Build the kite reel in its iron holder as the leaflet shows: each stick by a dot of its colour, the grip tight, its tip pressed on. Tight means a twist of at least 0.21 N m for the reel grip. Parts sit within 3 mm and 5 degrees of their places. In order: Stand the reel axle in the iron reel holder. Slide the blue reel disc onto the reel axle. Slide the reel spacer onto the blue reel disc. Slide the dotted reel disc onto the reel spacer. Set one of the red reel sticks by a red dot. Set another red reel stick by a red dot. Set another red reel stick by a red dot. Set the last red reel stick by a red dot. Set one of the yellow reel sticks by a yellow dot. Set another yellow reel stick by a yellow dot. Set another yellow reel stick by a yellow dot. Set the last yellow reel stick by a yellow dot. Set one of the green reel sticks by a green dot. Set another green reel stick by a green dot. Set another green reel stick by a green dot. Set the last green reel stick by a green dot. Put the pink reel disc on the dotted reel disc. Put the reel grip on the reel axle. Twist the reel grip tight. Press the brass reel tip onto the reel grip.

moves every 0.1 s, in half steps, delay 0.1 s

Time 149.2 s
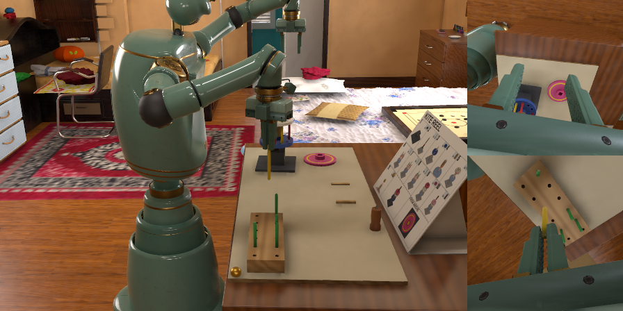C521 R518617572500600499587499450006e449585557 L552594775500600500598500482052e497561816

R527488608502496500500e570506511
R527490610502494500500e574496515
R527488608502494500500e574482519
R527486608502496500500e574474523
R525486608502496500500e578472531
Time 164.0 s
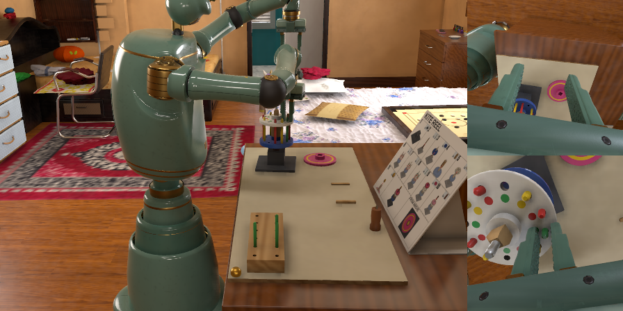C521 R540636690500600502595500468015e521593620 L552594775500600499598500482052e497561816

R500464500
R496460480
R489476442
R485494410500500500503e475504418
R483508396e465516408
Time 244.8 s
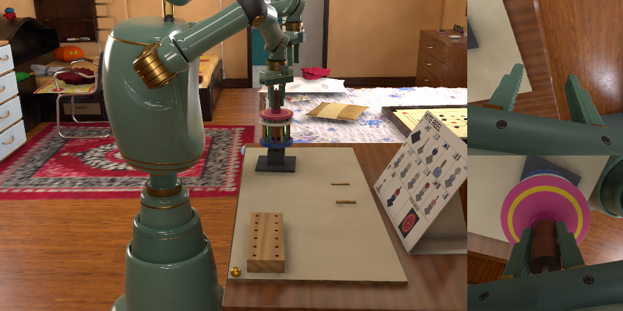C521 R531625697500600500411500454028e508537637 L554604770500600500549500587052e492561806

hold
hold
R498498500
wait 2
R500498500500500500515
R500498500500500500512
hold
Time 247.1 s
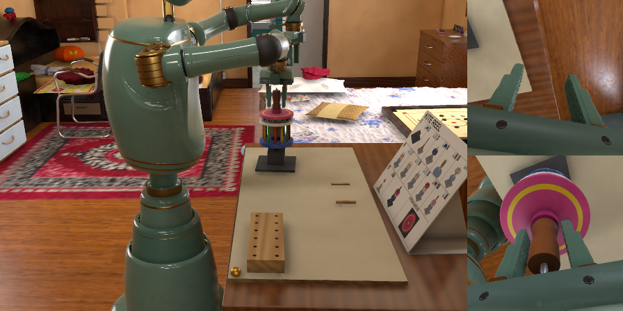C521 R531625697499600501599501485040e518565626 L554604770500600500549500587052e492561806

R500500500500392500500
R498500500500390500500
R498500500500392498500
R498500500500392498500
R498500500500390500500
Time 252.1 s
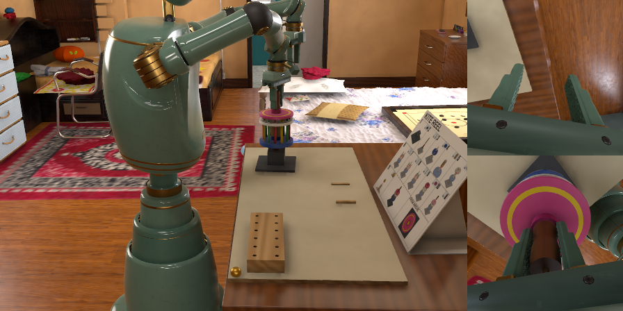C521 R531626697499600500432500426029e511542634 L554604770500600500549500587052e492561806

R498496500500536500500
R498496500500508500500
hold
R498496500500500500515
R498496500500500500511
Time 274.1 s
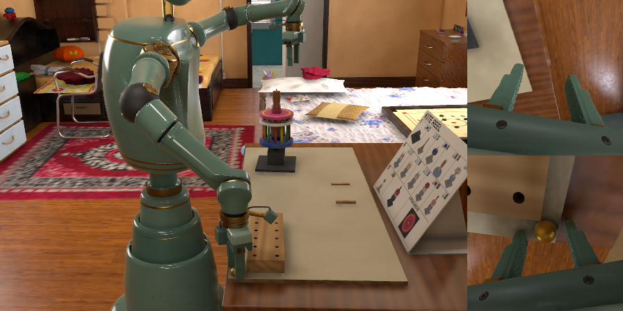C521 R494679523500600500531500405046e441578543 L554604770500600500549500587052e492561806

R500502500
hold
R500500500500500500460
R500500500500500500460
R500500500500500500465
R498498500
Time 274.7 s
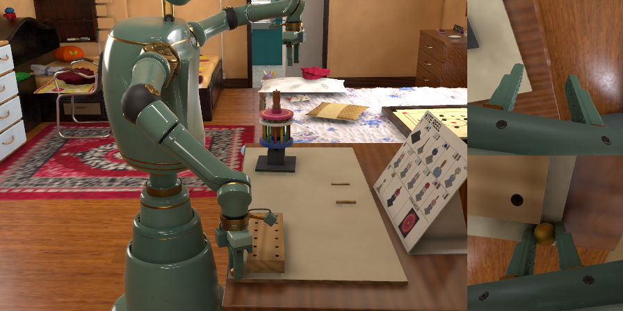C521 R494680523500600500531500405024e442579543 L554604770500600500549500587052e492561806

R498494500
R500474500
R502452504
R510436525
R521432548
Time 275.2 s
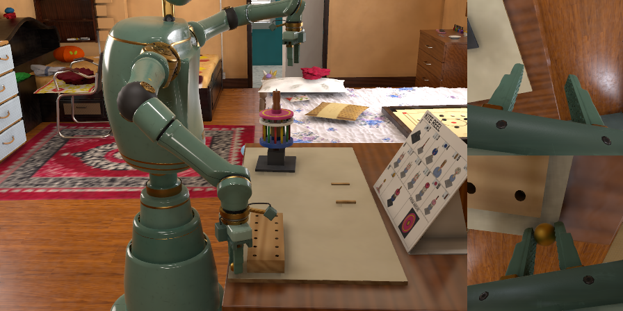C521 R494675523500600500531500405024e439577543 L554604770500600500549500587052e492561806

R531442571
R539456588
R543464595502498500500
R545464595
R543462595
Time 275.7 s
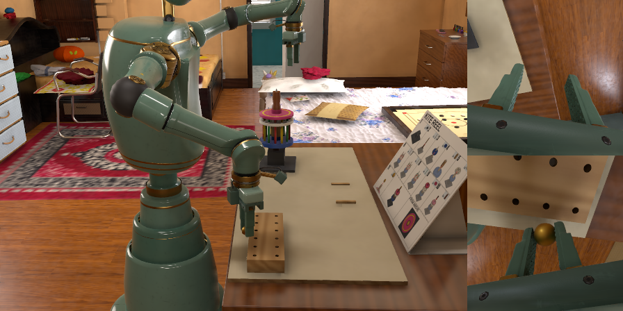C521 R502661542500600499531499405024e436575543 L554604770500600500549500587052e492561806

R543462597
R541464595500498500500
R541464595e560504504
R541464597e568498507
R538462598502498500500
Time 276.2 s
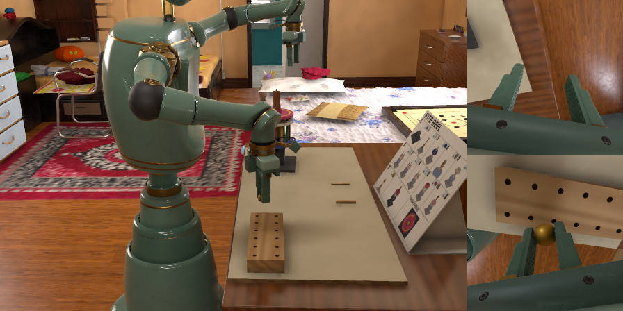C521 R514651568500600499532499405024e448577543 L554604770500600500549500587052e492561806

R532464598
R530462598
R528462597
R526462599
R524462601500498500500
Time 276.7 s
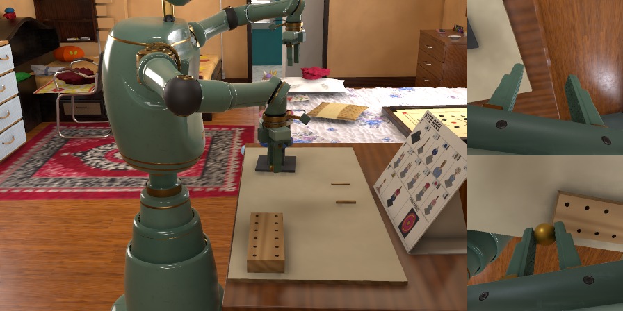C521 R523640594500600500533500406024e468575548 L554604770500600500549500587052e492561806

R522462603
R518462602
R516462600
R514462602502498498500
R512462604
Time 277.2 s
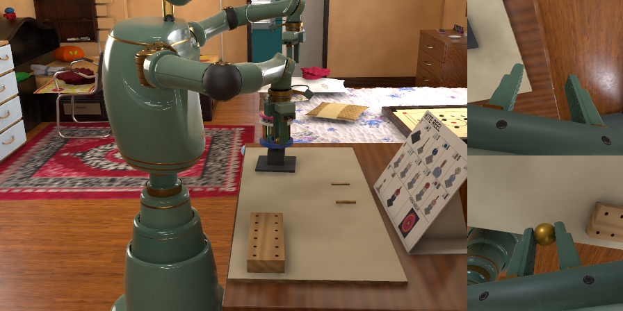C521 R528630622500600499534499406024e490570561 L554604770500600500549500587052e492561806

R508462603502498500500
R506462603
R502464601
R502462603
R502462603502498498500
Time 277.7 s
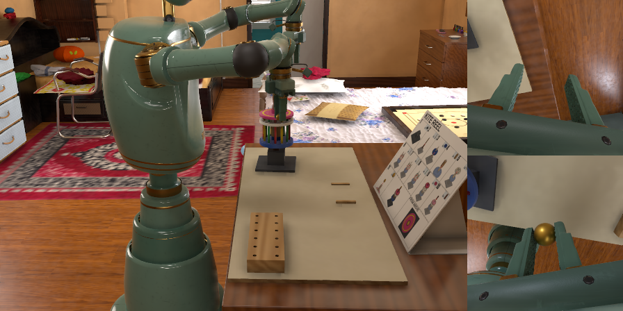C521 R530620650500600499535500406024e506561581 L554604770500600500549500587052e492561806

R502462603
R502462603
R502462603
R502462601502498500500
R503466595
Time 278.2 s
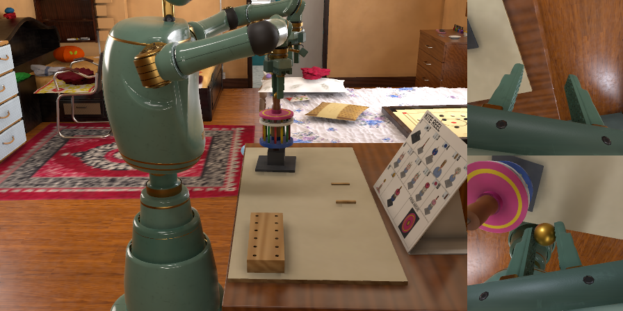C521 R531610678500600500536500407024e514551607 L554604770500600500549500587052e492561806

R502474579
R502484560
R501498534
R501508512
R500508500
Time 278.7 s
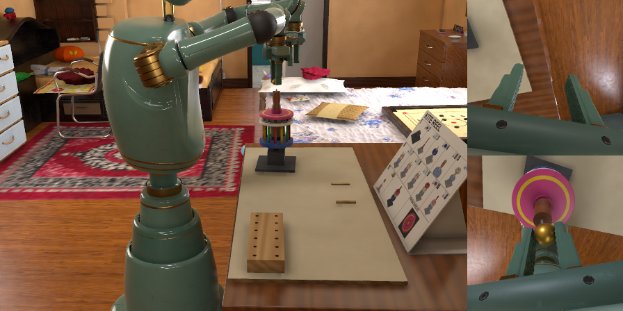C521 R531605697500600500537500407024e514548626 L554604771500600500549500587052e492561806

R500504498
hold
R500500500
hold
hold
R498506500
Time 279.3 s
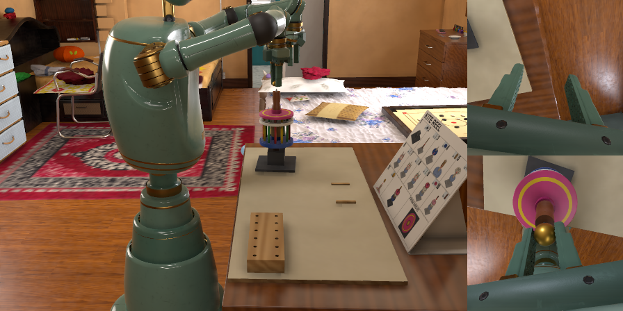C521 R531606697500600501537500407024e514549626 L554604770500600500549500587052e492561806

R500514500498500500500
R500516500
R500512500
R498510500
R498510500
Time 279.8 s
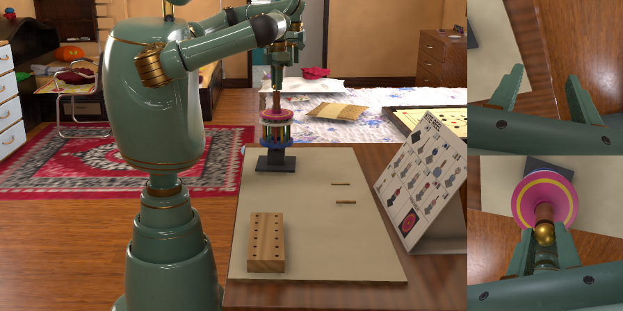C521 R531610697500600500537500407024e515551627 L554604770500600500549500587052e492561806

R498512500
R500514500
R500516498
R500518498e506518499
hold
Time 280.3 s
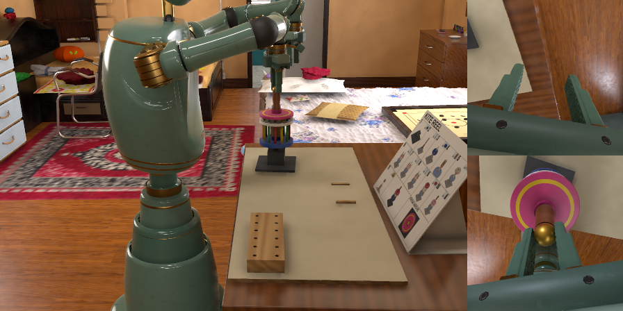C521 R531612697500600500537500407024e515552627 L554604770500600500549500587052e492561806

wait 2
R500508500
R500504500
R500500498
R498496498
hold
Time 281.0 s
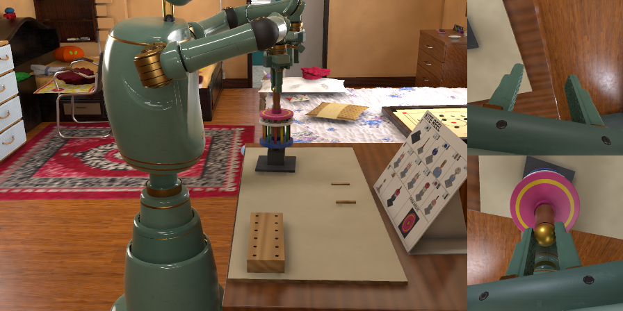C521 R531612697500600500537500407024e516553627 L554604770500600500549500587052e492561806

hold
R500496500500500500526
hold
hold
R498498500
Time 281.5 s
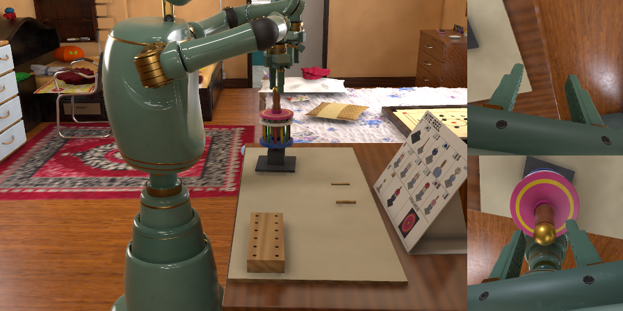C521 R531611697500600500537500407050e515553627 L554604770500600500549500587052e492561806

R498496500
R498478500
R498458498500500500503
R497450488
R497452472500500500511
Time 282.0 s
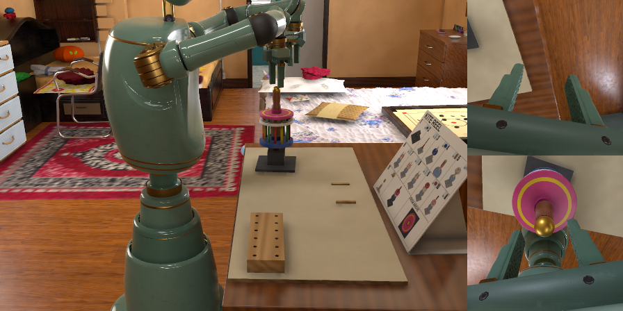C521 R531605697500600500537500407053e515550627 L554604770500600500549500587052e492561806

R495464447
R493478429500500500511
R492488421
R492492423500500502505
R492494437
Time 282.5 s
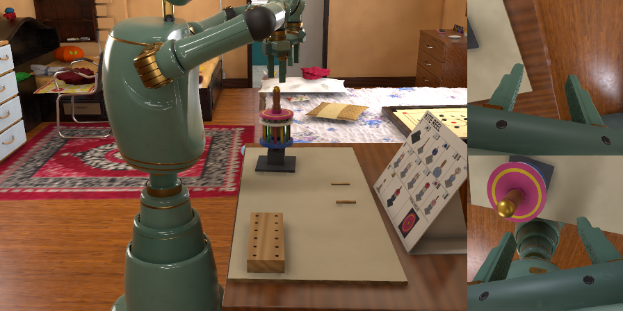C521 R530598681501600500537500407080e512544612 L554604770500600500549500587052e492561806

R495494453
R496498476498500500500
hold
hold
hold
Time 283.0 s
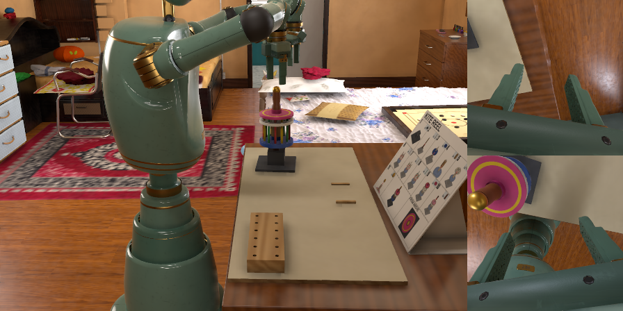C521 R529597672500600500537500407080e510543602 L554604770500600500549500587052e492561806

hold
hold
hold
hold
hold
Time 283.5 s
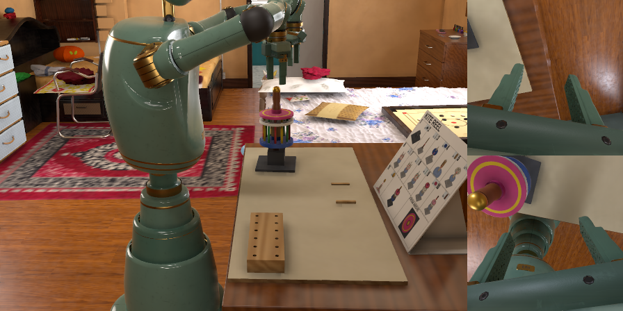C521 R529597672500600500537500407080e510543602 L554604770500600500549500587052e492561806

hold
hold
hold
hold
hold
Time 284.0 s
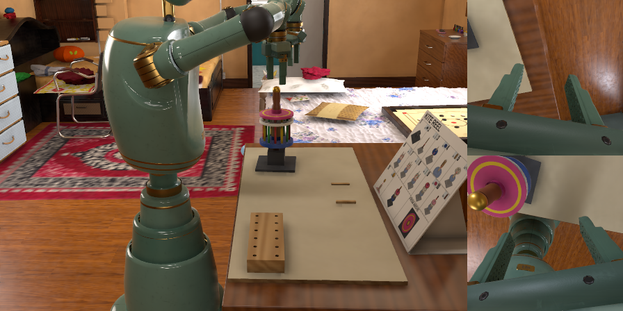C521 R529597672500600500537500407080e510543602 L554604770500600500549500587052e492561806

done
